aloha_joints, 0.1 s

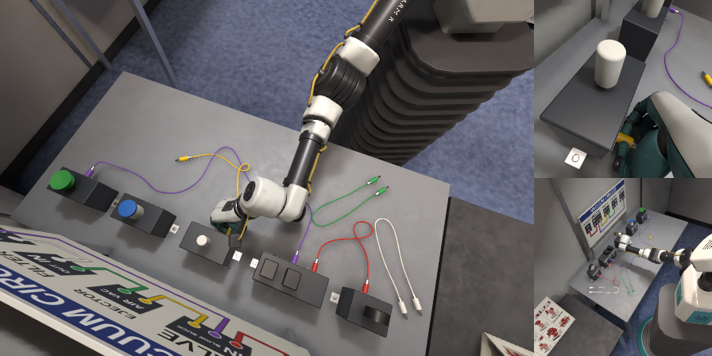R joints 31 33 45 -2 -67 106, 469 -638 31, 36 3 -93, -38 -91 -17, 1, tips 16 35 106, 18 56 109, 7 45 62, -10 43 56, -22 42 51. Torso joints 449. Base. Camera 567 -541 718, -35 2 -94, 3 100 0
[0.536, 0.574, 0.785, -0.034, -1.175, 1.845, 0.01, 0.016, 0.035, 0.106, 0.018, 0.056, 0.109, 0.007, 0.045, 0.062, -0.010, 0.043, 0.056, -0.022, 0.042, 0.051, 0.449, 0.000, 0.000, 0.000]

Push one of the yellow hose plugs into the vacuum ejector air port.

[0.489, 0.588, 0.846, -0.006, -1.190, 1.850, 0.00, 0.021, 0.058, 0.090, 0.026, 0.028, 0.086, 0.007, 0.044, 0.063, -0.010, 0.043, 0.055, -0.021, 0.042, 0.051, 0.449, 0.000, 0.000, 0.001]
